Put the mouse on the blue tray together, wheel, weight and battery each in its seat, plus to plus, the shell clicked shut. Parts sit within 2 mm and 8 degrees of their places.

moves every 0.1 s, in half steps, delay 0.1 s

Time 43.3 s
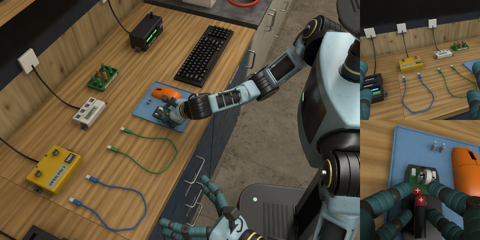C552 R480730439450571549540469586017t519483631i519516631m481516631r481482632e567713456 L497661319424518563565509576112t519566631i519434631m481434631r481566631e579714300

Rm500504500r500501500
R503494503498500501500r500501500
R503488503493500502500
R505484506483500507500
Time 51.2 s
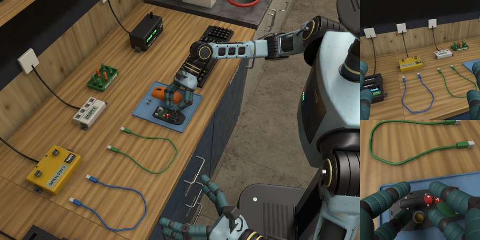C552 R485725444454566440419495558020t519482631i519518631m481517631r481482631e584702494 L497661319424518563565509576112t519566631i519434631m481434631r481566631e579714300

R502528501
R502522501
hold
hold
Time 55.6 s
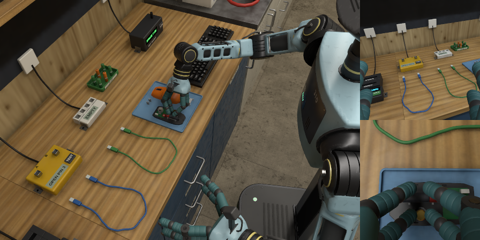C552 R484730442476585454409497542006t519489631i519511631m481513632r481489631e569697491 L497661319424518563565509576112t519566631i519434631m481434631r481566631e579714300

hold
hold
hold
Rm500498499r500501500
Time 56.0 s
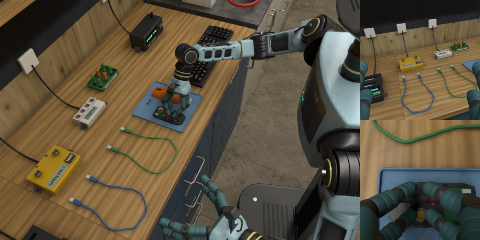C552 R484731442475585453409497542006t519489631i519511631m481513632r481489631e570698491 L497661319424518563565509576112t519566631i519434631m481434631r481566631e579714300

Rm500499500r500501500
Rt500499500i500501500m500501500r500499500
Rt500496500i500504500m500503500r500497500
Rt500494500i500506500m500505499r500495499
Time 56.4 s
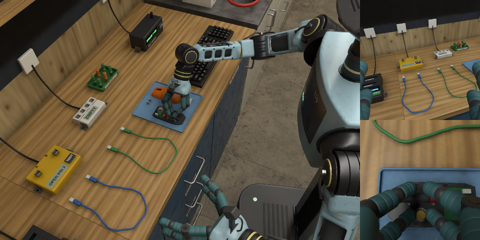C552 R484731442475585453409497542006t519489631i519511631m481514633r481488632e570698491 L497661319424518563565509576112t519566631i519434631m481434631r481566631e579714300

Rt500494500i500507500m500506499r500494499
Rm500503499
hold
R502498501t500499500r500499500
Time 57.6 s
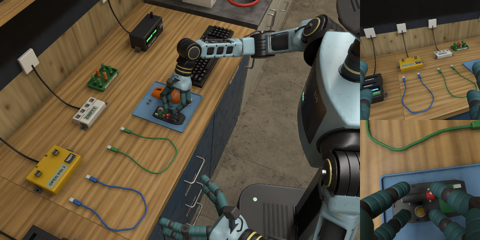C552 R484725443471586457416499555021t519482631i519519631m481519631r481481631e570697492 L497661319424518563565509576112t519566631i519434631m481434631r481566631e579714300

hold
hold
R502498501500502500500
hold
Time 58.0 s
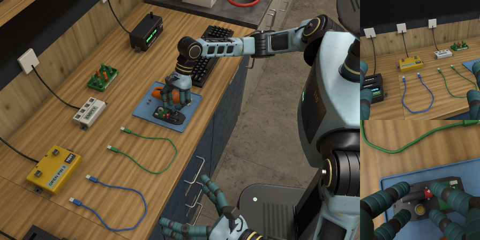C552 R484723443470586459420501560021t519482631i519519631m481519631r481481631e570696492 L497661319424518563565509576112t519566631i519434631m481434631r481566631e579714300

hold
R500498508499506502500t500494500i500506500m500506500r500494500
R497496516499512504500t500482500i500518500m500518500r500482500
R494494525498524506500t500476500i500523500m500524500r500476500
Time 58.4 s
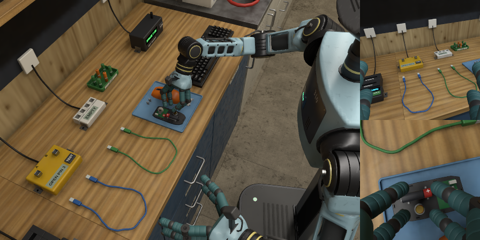C552 R484723444468586459421500562026t519479631i519521631m481521631r481479631e570696492 L497661319424518563565509576112t519566631i519434631m481434631r481566631e579714300

R493494531498534506500t500482500r500481500
R492494535498542508500
R491494537500546508500
R492494535500546508500
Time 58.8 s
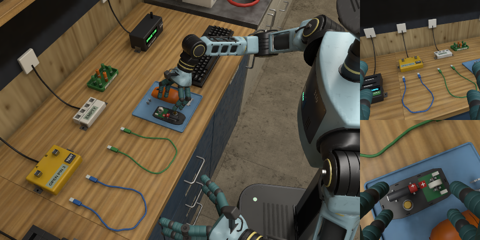C552 R482722449458584466435499576067t519458631i519541631m481542632r481458631e573697494 L497661319424518563565509576112t519566631i519434631m481434631r481566631e579714300

R492492533500548508500
R493494531497548510500i500501500
R493494529497548510500
R493494529499548510500
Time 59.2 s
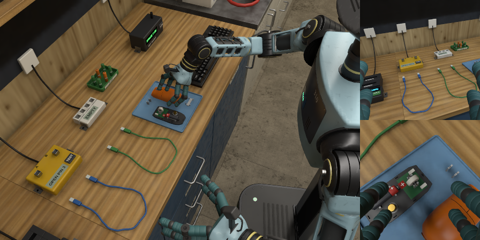C552 R480722455446581479459497591069t519457631i519542631m481543631r481457631e577699494 L497661319424518563565509576112t519566631i519434631m481434631r481566631e579714300

R494494527500548508500e506510493
R494496527500548508500
R496496528498548508500
R495496530498548508500
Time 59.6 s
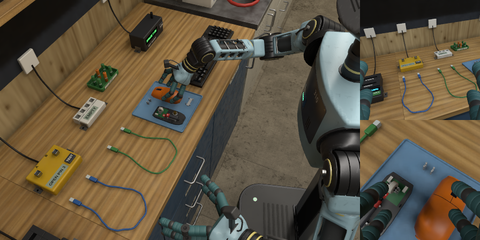C552 R478721461438578495487496599069t519457631i519543631m481543631r481457631e579700493 L497661319424518563565509576112t519566631i519434631m481434631r481566631e579714300

R495494530500548508500
R495496532500548508500
R493498531499546510500
R495504532499546510500
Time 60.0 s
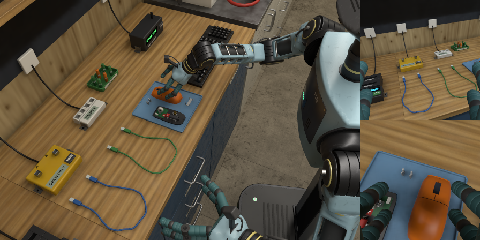C552 R477720466435575512516498599069t519457631i519543631m481543631r481457631e578703490 L497661319424518563565509576112t519566631i519434631m481434631r481566631e579714300

R495510530500544508500
R499516518500536506500
R502518509501526504500e494508486
R501514502
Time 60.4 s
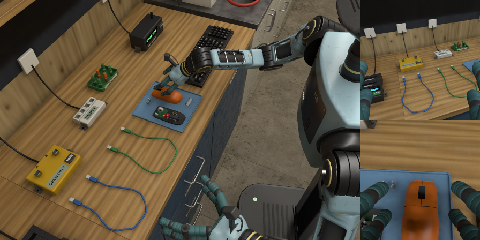C552 R476722471437573527539500592069t519457631i519543631m481543631r481457631e577706486 L497661319424518563565509576112t519566631i519434631m481434631r481566631e579714300

hold
hold
hold
R502508501
R502520501
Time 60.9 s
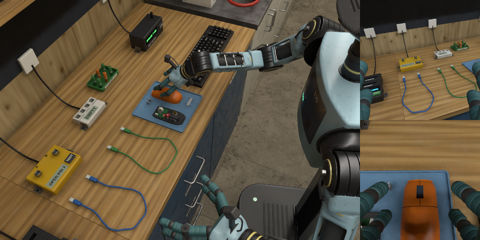C552 R476723471437572530543500590069t519457631i519543631m481543631r481457631e577706485 L497661319424518563565509576112t519566631i519434631m481434631r481566631e579714300

R502534501
R504540501
R504536501
R502526501
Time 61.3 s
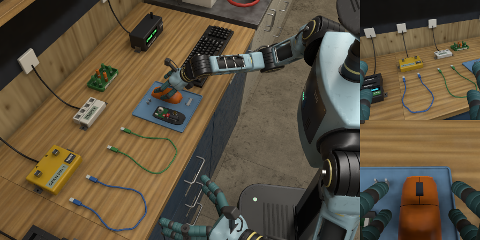C552 R476728471437572530543500591069t519457631i519543631m481543631r481457631e578708484 L497661319424518563565509576112t519566631i519434631m481434631r481566631e579714300

R502514501
hold
hold
hold
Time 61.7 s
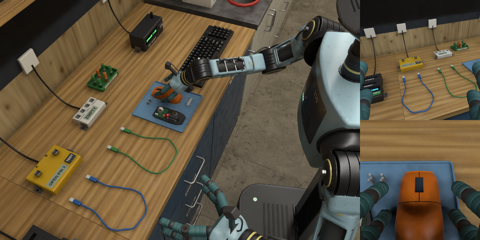C552 R476732471437572530542500591069t519457631i519543631m481543631r481457631e579708484 L497661319424518563565509576112t519566631i519434631m481434631r481566631e579714300

Rt500508500i500491500m500493500r500509500
Rt500510500i500490500m500490500r500510500
hold
hold
Rm500495499r500504500
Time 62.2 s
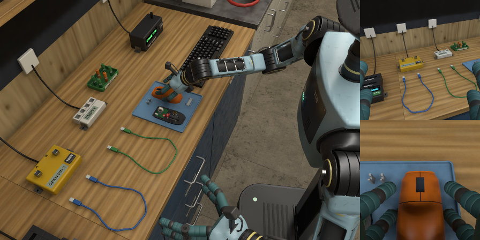C552 R476732471437572530542500591051t519467631i519534631m481536632r481465631e579708484 L497661319424518563565509576112t519566631i519434631m481434631r481566631e579714300

Rm500493499r500506500
Rm500490498r500508499
Rm500489498r500510499
Rm500487498r500512499
Rm500487498r500513498
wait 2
R502488501
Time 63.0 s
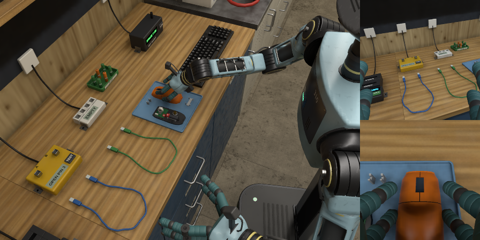C552 R476732471437572530542500591050t519467631i519533631m481533631r481466631e579708484 L497661319424518563565509576112t519566631i519434631m481434631r481566631e579714300

R502472499
R503448484
R505434464e469492491
R507444427e462500472
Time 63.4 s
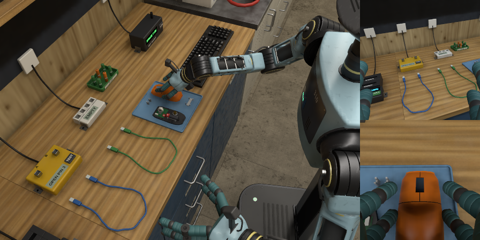C552 R476726470437572529542500591050t519467631i519533631m481533631r481466631e578708484 L497661319424518563565509576112t519566631i519434631m481434631r481566631e579714300

R510468397e461508455
R513494379e464516439
R513510381e471516437
R509524415e485514454
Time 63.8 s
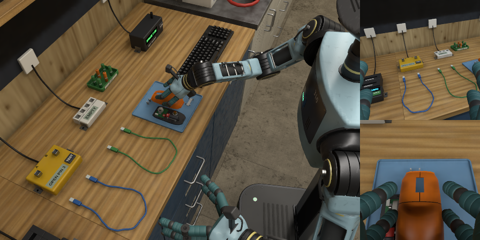C552 R478721453437572530543500590049t519467631i519533631m481533631r481466631e572709477 L497661319424518563565509576112t519566631i519434631m481434631r481566631e579714300

R506534454
R504528487
hold
R503504503
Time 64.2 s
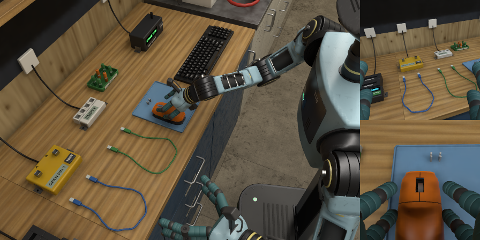C552 R478726444437572530543500590049t519467631i519533631m481534631r481466631e571711471 L497661319424518563565509576112t519566631i519434631m481434631r481566631e579714300

hold
hold
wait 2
R502504501
R502508501498498501500
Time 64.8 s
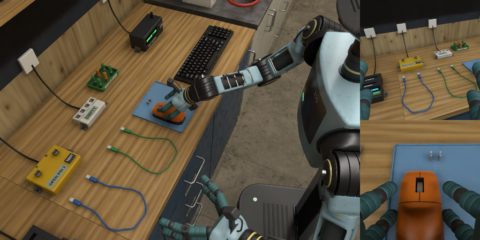C552 R478726445437572530542500591049t519467631i519533631m481534631r481465631e571711471 L497661319424518563565509576112t519566631i519434631m481434631r481566631e579714300

R502514501
R501514502
R501512502
R502510501
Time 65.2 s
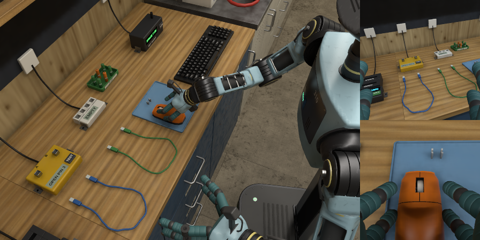C552 R478729445437572528542501591049t519467631i519533631m481534631r481465631e572712472 L497661319424518563565509576112t519566631i519434631m481434631r481566631e579714300

hold
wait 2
Rm500499500r500502500
Rr500501500
Rt500499500i500501500m500501500r500499500
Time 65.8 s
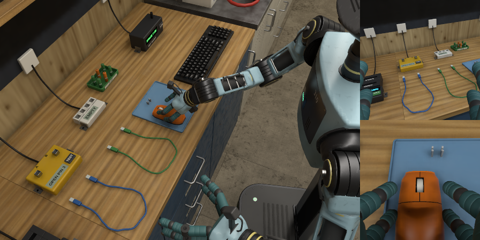C552 R478730445437572528542501591049t519467631i519533631m481534631r481465631e573712472 L497661319424518563565509576112t519566631i519434631m481434631r481566631e579714300

Rt500496500i500504500m500502500r500497500
Rt500494500i500506500m500504500r500495500
Rt500492500i500508500m500507500r500492500
Rm500505500r500496500
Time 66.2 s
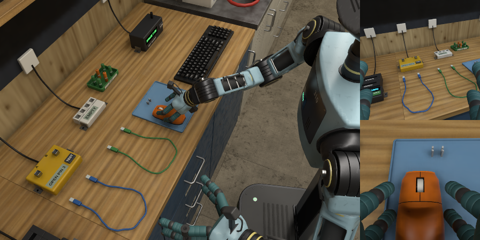C552 R478730444437572528542501591057t519463631i519537631m481538631r481462631e573712472 L497661319424518563565509576112t519566631i519434631m481434631r481566631e579714300

hold
R502496501
R502484501
R504470501
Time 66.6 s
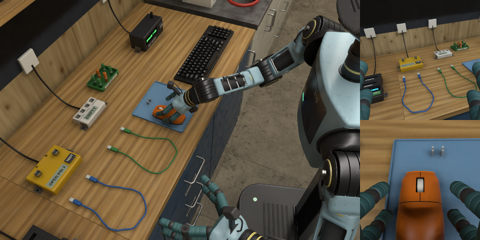C552 R478729444437572528542501591066t519458631i519541631m481541631r481458631e573712472 L497661319424518563565509576112t519566631i519434631m481434631r481566631e579714300

R504458501500502500500
R504458501501502498500
R502468501
hold
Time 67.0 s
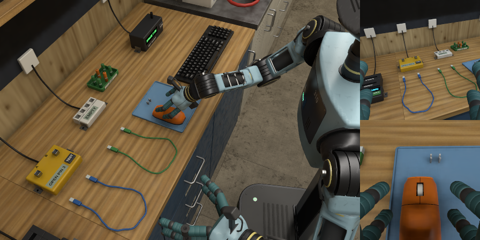C552 R479723444437572529542501591067t519458631i519541631m481541631r481458631e571711471 L497661319424518563565509576112t519566631i519434631m481434631r481566631e579714300

hold
hold
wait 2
Rt500506500i500494500m500494500r500505500
Rt500512500i500488500m500488500r500511500
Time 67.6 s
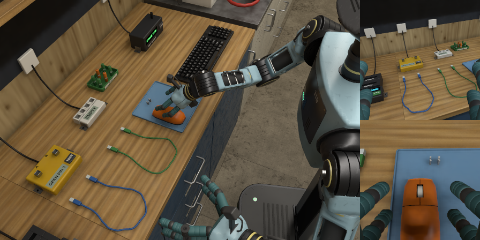C552 R479722444437572529542500591067t519459631i519541631m481541631r481458631e570711471 L497661319424518563565509576112t519566631i519434631m481434631r481566631e579714300

Rm500488500r500511500
Rt500512500i500488500m500488500r500511500
Rt500512500i500488500m500488500r500512500
Rt500504499i500494499m500495499r500506499
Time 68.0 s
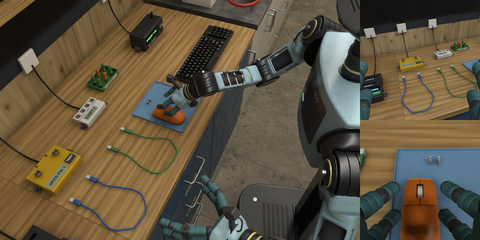C552 R479722444438572529542500591040t519472631i519529631m481529631r481470632e570711471 L497661319424518563565509576112t519566631i519434631m481434631r481566631e579714300

Rt500515495i500477492m500477492r500524492
Rt500503499i500495499m500496499r500505499
Rt500515495i500479492m500479492r500522492
Rt500496502i500505503m500505503r500496503
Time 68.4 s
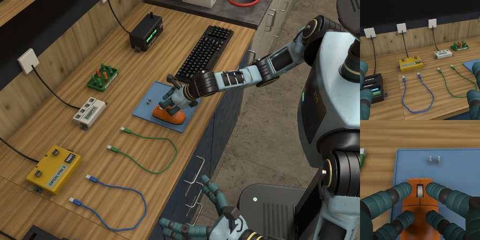C552 R479722444438572529542500591015t519483629i519514628m481515628r481485628e570711471 L497661319424518563565509576112t519566631i519434631m481434631r481566631e579714300

Rt500496502i500507503m500506503r500494503
R504504501e500498506
R502510501m500506502
R501514502
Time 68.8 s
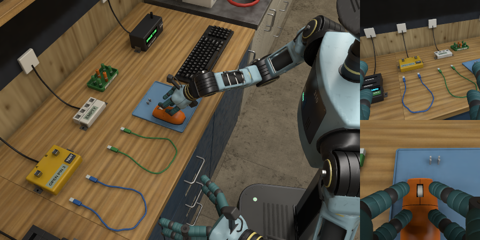C552 R479722444437572529542500591021t519481631i519518631m481518630r481482631e570711471 L497661319424518563565509576112t519566631i519434631m481434631r481566631e579714300

R501514502
R504512501
R502510501
R502510501
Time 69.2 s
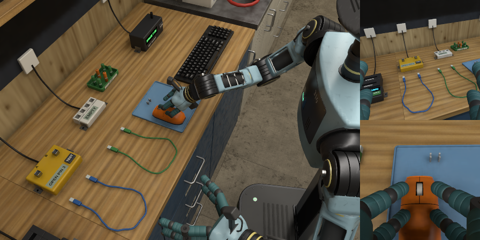C552 R479725444437572529542500591023t519480631i519520631m481519631r481480631e571711471 L497661319424518563565509576112t519566631i519434631m481434631r481566631e579714300

R502512501
R502516501
R501518502
R501518502
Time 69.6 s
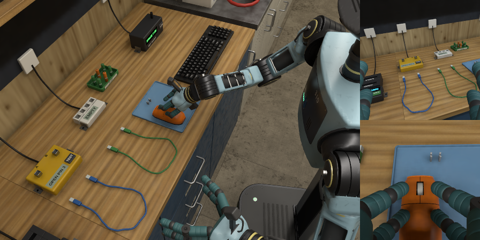C552 R479725444437572529542501591023t519480631i519520631m481520631r481480631e571711471 L497661319424517563565509576112t519566631i519434631m481434631r481566631e579714300

hold
R501516502501500498500
Rm500499501
hold
R501514502t500493500i500507500m500506501r500493500
R501502502t500481501i500519500m500521501r500479500
R502484501500496500500t500478500i500522500m500530500r500470499
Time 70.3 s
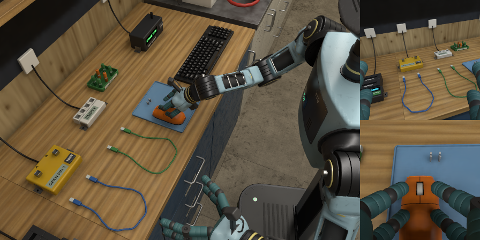C552 R479725444437572529543501590025t519479631i519521631m481520631r481480631e571711471 L497661319424517563565509576112t519566631i519434631m481434631r481566631e579714300

R507450498501488504500m500534499r500478499e495490517
R516416494503478511500m500523498r500491499e498486529
R538402484504468514500m500503499r500500501e509486538
R557404475504464514500m500494501r500503501e521490542
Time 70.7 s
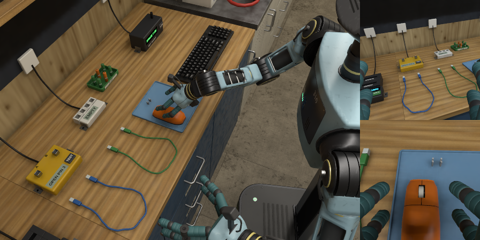C552 R479719444434571526537501593067t519458631i519541631m481550631r481454630e571710473 L496661319424518563565509576112t519566631i519434631m481434631r481566631e579714300

R570414469504462514500m500492501
R570422467504466514500r500501500
R561440472503474511500
R544456480502484507500
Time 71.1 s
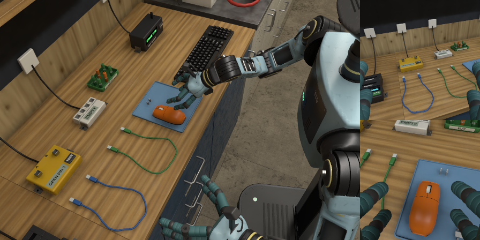C552 R489703439424564512516500599069t519457631i519543631m481544631r481457631e575709480 L497661319424517563565509576112t519566631i519434631m481434631r481566631e579714300

R526476489501492502500
R512488495
hold
hold
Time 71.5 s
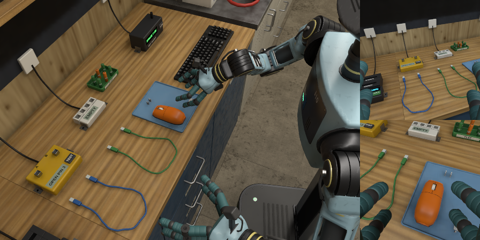C552 R495698436421561507509500600069t519457631i519543631m481543631r481457631e576708481 L497661319424517563565509576112t519566631i519434631m481434631r481566631e579714300

hold
hold
hold
hold
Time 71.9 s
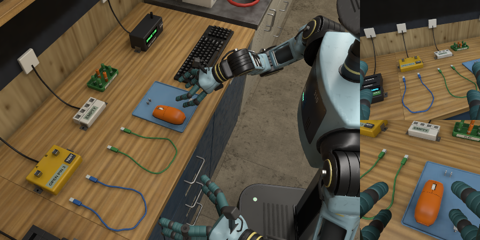C552 R495697436422562507509500600069t519457631i519543631m481543631r481457631e576708481 L497661319424518563565509576112t519566631i519434631m481434631r481566631e579714300

hold
hold
hold
hold
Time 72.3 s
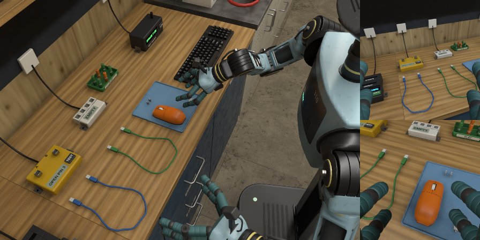C552 R495698436422562507509500600069t519457631i519543631m481543631r481457631e576708481 L497661319424518563565509576112t519566631i519434631m481434631r481566631e579714300

done
